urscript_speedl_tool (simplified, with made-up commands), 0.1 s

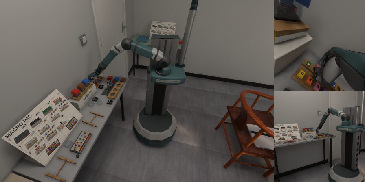R -460 913 1185, -7 100 -3, -97 -6 24, 2, tips 17 33 107, 19 57 107, 7 43 69. Base. Camera 1691, 0 65 76, 100 -1 0

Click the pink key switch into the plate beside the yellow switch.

speedl(in_tool([0.003, -0.001, -0.071, 0.00, 0.00, 0.00]), a=5)
rq_move(255)
set_thumb([0.000, 0.000, 0.000])
set_index([0.000, 0.000, 0.000])
set_middle([0.000, 0.000, 0.000])
set_base([0.000, 0.000, 0.00])
